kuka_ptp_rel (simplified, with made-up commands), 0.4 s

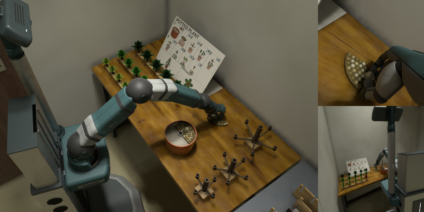R joints -6 45 85 13 0, 731 88 761, 0 0 -100, 99 10 0, 10, tips 17 27 106, 18 61 108, 7 44 74. Torso joints 474. Base. Camera 180 -699 1976, 19 61 -77, 96 -30 0

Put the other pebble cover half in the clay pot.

GRIP(0.0)
SET_thumb({thumb_x 1.0, thumb_y 8.2, thumb_z -2.5})
SET_index({index_x 2.0, index_y -7.3, index_z -3.3})
SET_middle({middle_x 0.1, middle_y 0.0, middle_z -5.0})
